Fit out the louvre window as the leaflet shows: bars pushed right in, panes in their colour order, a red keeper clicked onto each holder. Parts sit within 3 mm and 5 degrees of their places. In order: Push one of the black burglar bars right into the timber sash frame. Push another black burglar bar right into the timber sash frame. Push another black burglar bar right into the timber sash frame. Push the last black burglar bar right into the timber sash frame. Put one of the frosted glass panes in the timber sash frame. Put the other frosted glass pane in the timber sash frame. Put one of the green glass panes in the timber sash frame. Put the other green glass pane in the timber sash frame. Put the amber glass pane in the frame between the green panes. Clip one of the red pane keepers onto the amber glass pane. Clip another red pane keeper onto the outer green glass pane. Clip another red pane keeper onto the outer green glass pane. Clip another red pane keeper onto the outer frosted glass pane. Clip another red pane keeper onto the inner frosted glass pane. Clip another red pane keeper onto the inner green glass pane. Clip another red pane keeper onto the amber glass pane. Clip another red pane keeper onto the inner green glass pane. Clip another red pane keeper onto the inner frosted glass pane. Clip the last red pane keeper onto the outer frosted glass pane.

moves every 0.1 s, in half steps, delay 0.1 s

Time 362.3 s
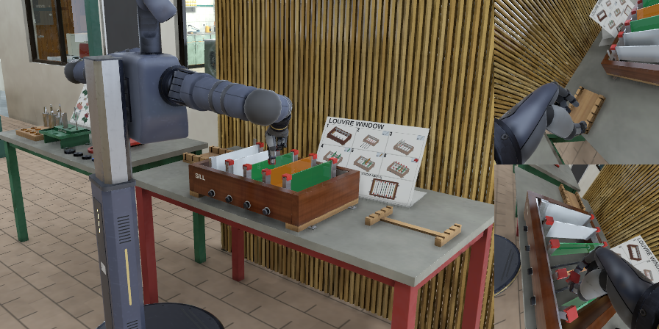C516 R515619668500600499490501599008t515531624i515562625m507545563r490543556l478542551e508559568 L424589802500600500404500473020t515478624i515428626m506456574r490460566l478460559e326557772

R417496576500466500500
R417500576502468501500
R418498577502468501500
R418498577500466500500
R418498577500466500500
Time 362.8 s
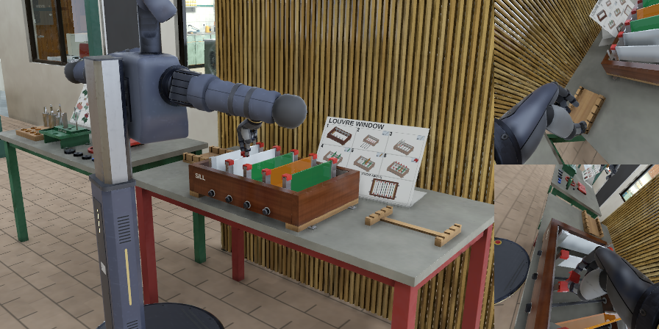C516 R493618689500600500460500591008t515531624i515562625m507545563r490543556l478542551e527566592 L424589802500600500404500473020t515478624i515428626m506456574r490460566l478460559e326557772

R417498576500468500500e538514637
R417496576502468501500e523510641
R420500573502468501500e511512635
R436518558502474501500e499516607
R455534541500482500500
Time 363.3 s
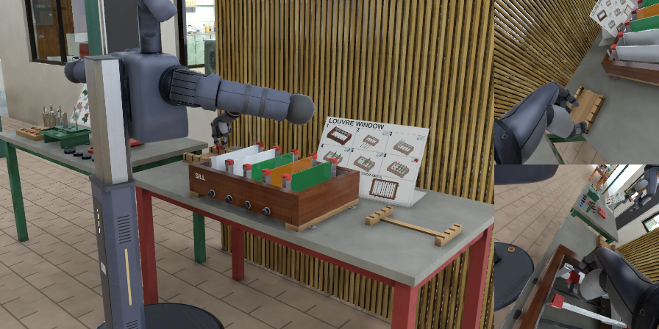C516 R470617710500600500433501575008t515531624i515562625m507545563r490543556l478542551e535571630 L424589802500600500404500473020t515478624i515428626m506456574r490460566l478460559e326556772

R477526520
R494510504502498501500
R499502497
Rt503534484
R500502500
